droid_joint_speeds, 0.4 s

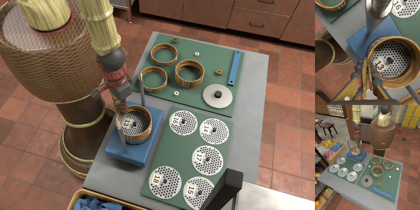R joints 55 27 23 121 3 8 -88, 268 -330 140, 1 0 -100, 52 -85 0, 2. Torso joints 430. Base. Camera 329 -854 959, 7 54 -84, 99 -14 0

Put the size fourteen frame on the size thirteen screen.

[0.00, 0.00, 0.00, 0.00, 0.00, 0.00, 0.00, 0.80, 0.000, 0.000, 0.000, 0.000]
